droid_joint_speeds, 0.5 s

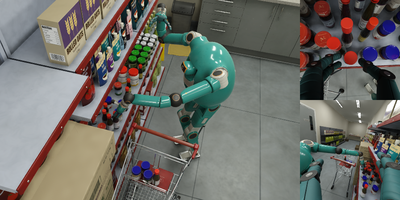R joints 42 52 43 123 -57 85 -103, 299 -242 1330, 31 95 -7, 94 -29 20, 126, tips 0 -75 146, 12 74 147, -12 74 147. L joints 80 29 -51 39 -105 66 -104, 707 143 911, 35 -27 -90, -56 -83 3, 40, tips 0 29 145, 12 -28 147, -12 -28 146. Torso joints 484. Base. Camera 832 1385 2412, -19 -65 -74, -97 25 3

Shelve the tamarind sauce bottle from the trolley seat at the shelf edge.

[0.00, 0.00, 0.00, 0.00, 0.00, 0.00, 0.00, 0.00, 0.000, 0.000, 0.000, 0.000, 0.000, 0.000, 0.000, 0.000, 0.000, 0.03, -0.02, -0.11, 0.11, -0.19, -0.01, 0.54, 0.68, 0.000, 0.000, 0.000, 0.000, 0.000, 0.000, 0.000, 0.000, 0.000, 0.000, 0.000, 0.000, 0.000]
